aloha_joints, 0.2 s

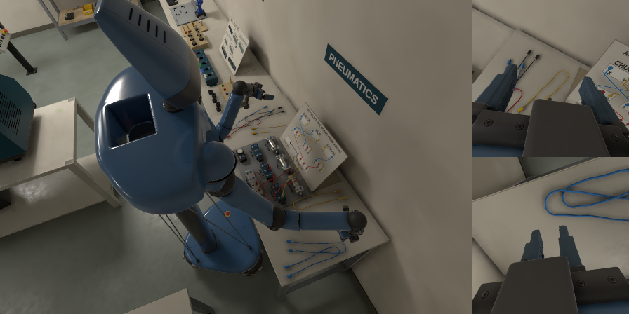R joints 27 26 78 2 -99 70, 550 -446 903, 7 -1 -100, -99 11 -7, 26. L joints 20 5 140 0 -95 0, 504 371 1137, 72 26 -64, 34 -94 0, 94. Torso joints 736. Base. Camera 58 -660 2134, 12 56 -82, 94 -34 -10
[0.351, 0.086, 2.447, 0.000, -1.657, -0.001, 1.00, 0.467, 0.448, 1.356, 0.027, -1.736, 1.219, 0.28, 0.736, 0.000, 0.000, 0.000]

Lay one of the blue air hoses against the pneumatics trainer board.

[0.352, 0.085, 2.447, 0.001, -1.657, -0.001, 1.00, 0.483, 0.523, 1.175, 0.004, -1.681, 1.345, 0.28, 0.736, 0.000, 0.000, 0.000]
